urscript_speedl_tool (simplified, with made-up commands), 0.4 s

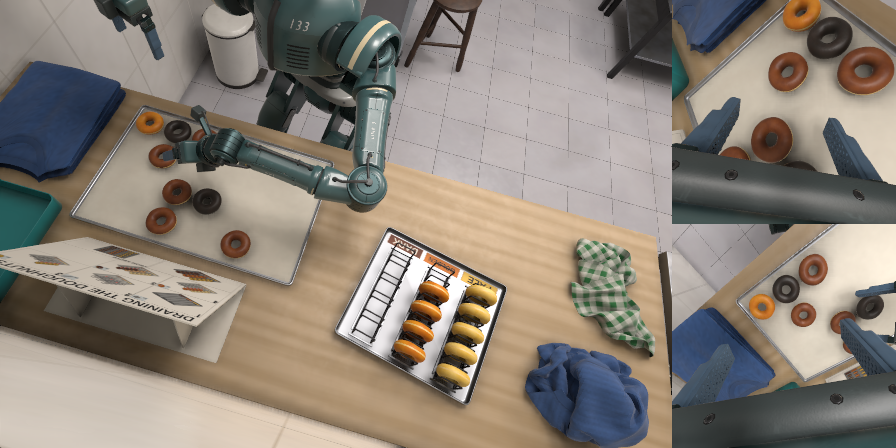R -370 631 708, 0 100 0, 78 0 -62, 110. L -296 835 550, -64 70 33, 76 49 43, 86. Base. Camera 1738, 8 91 41, 100 -9 0

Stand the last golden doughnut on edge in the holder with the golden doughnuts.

right: speedl(in_tool([0.000, 0.000, 0.000, 0.00, 0.00, 0.00]), a=5)
right: rq_move(0)
left: speedl(in_tool([0.204, -0.044, 0.215, -0.37, 0.26, -0.55]), a=5)
left: rq_move(55)
set_base([0.000, 0.000, 0.000])
